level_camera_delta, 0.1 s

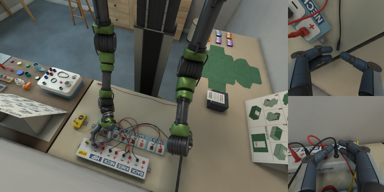R -205 735 149, -36 7 -93, -93 -3 36, 12, tips 0 -14 144, 12 14 146, -12 15 146. L 228 766 146, 0 100 -1, 82 0 58, 17, tips 0 18 129, 12 -16 131, -12 -16 131. Base. Camera 810, 5 85 52, 100 -6 0

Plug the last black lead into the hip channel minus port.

R500497500498500500495t500502501i500497501m500498500 L500500500500500500501t500501500i500499500m500499500 B500500500
